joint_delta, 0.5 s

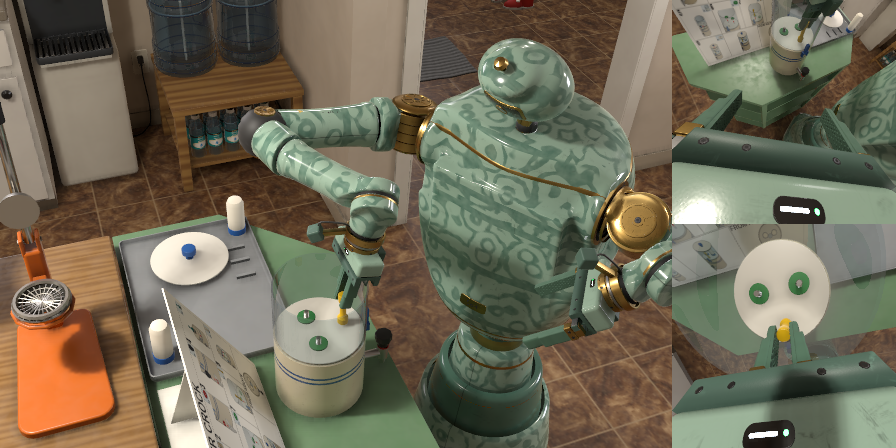R joints 107 33 -90 122 128 -119 -21, 411 -126 221, 22 -12 -97, -51 -86 -1, 16. L joints 52 82 -15 139 -82 78 -34, 333 200 338, 26 -70 -66, -94 -35 0, 110. Torso joints 346. Base. Camera 1227 512 1266, -59 -48 -65, -64 77 2

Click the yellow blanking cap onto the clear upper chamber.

R487499495503483505501484 L502497498499497503501500 B500500500
